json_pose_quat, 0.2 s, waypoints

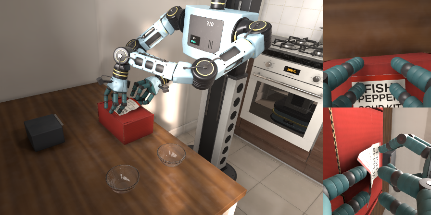R 448 -50 132, 93 3 -37, 37 1 93, 12, tips 18 -20 129, 19 9 126, -19 9 126, -19 -18 129. L 558 -47 115, 26 -1 -96, -6 -100 -1, 31, tips 19 24 131, 19 -23 131, -19 -23 131, -19 24 131. Base. Camera 949 720 588, -57 -67 -48, -78 62 6
{"right": {"position": [0.448, -0.050, 0.132], "rotation": [0.391, 0.577, 0.595, 0.401], "gripper": 0.012, "thumb": [0.018, -0.020, 0.129], "index": [0.019, 0.009, 0.126], "middle": [-0.019, 0.009, 0.126], "ring": [-0.019, -0.018, 0.129]}, "left": {"position": [0.558, -0.047, 0.115], "rotation": [0.001, 0.991, -0.031, 0.133], "gripper": 0.031, "thumb": [0.019, 0.024, 0.131], "index": [0.019, -0.023, 0.131], "middle": [-0.019, -0.023, 0.131], "ring": [-0.019, 0.024, 0.131]}, "base": [0.000, 0.000, 0.000]}

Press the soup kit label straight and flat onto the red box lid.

{"right": {"position": [0.433, -0.050, 0.134], "rotation": [0.387, 0.578, 0.597, 0.399], "gripper": 0.009, "thumb": [0.018, -0.016, 0.127], "middle": [-0.019, 0.008, 0.126], "ring": [-0.019, -0.013, 0.127]}, "left": {"position": [0.560, -0.045, 0.103], "rotation": [0.002, 0.990, -0.029, 0.141], "index": [0.019, -0.024, 0.131], "middle": [-0.019, -0.026, 0.133], "ring": [-0.019, 0.027, 0.132]}, "base": [0.000, 0.000, 0.001]}
